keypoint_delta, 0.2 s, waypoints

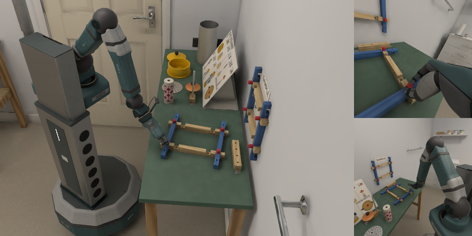R -26 1050 1059, 44 88 16, 34 0 -94, 4, tips 15 33 124, 16 60 125, 6 44 67. Base. Camera 1095, 1 65 76, 100 -2 0

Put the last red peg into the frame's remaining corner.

R500500500498499504501499496t500498500i500502500m500500500 B500500500
